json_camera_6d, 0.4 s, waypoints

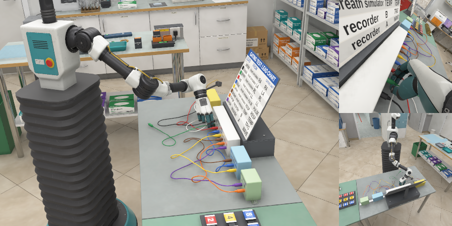R 202 56 1974, 18 88 44, 9 43 -90, 7, tips 15 36 123, 23 59 124, 6 56 124, -10 40 65, -21 39 59. Base. Camera 969, -6 -90 -44
{"arm": {"position": [0.202, 0.056, 1.974], "rotation": [0.979, -0.203, 0.001, 0.091, 0.432, -0.897], "gripper": 0.007, "thumb": [0.015, 0.036, 0.123], "index": [0.023, 0.059, 0.124], "middle": [0.006, 0.056, 0.124], "ring": [-0.010, 0.040, 0.065], "little": [-0.021, 0.039, 0.059]}, "base": [0.000, 0.000, 0.000]}

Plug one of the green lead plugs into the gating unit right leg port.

{"arm": {"position": [0.211, 0.052, 1.977], "rotation": [0.979, -0.203, 0.001, 0.091, 0.432, -0.898], "gripper": 0.000, "thumb": [0.018, 0.063, 0.111], "index": [0.021, 0.048, 0.120], "middle": [0.005, 0.044, 0.118], "ring": [-0.010, 0.040, 0.060], "little": [-0.020, 0.040, 0.055]}, "base": [0.000, 0.000, 0.000]}
